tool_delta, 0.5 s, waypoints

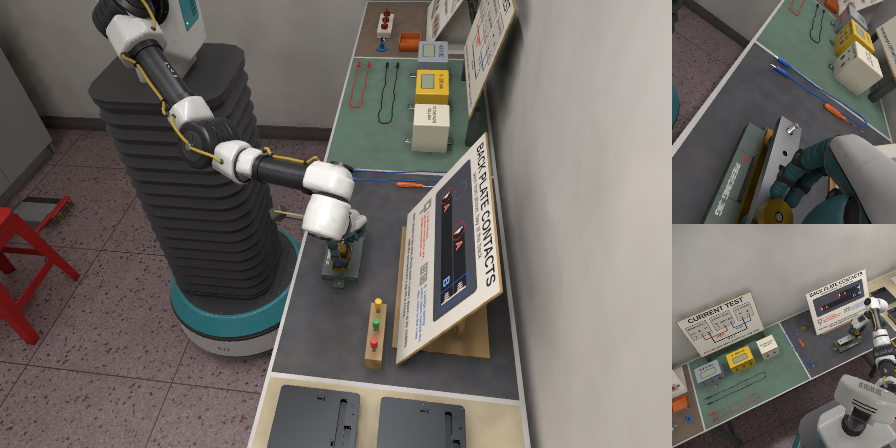R -32 788 709, 1 100 1, 28 -1 96, 31, tips 15 24 125, 24 70 125, 7 70 125, -10 40 66, -21 39 60. Base. Camera 877, -4 71 70, 100 5 0

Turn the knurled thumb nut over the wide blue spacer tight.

R502499500501501498494t500505499i500496500m500496500r500500500l500500500 B500500499
